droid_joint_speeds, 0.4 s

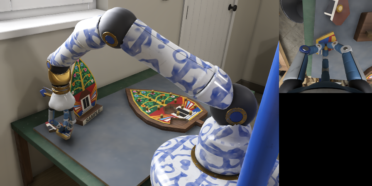R joints -32 56 -30 79 30 53 104, 597 134 69, 0 -1 -100, -32 -95 1, 7, tips 0 -10 146, 11 6 146, -10 5 147. Torso joints 509. Base. Camera -137 612 653, 56 -69 -45, -76 -65 6

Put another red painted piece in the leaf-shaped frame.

[-0.01, -0.03, -0.01, 0.00, -0.01, 0.03, 0.01, 1.00, 0.000, 0.000, 0.000, 0.000, 0.000, 0.000, 0.000, 0.000, 0.000, 0.000, 0.000, 0.000, 0.000]
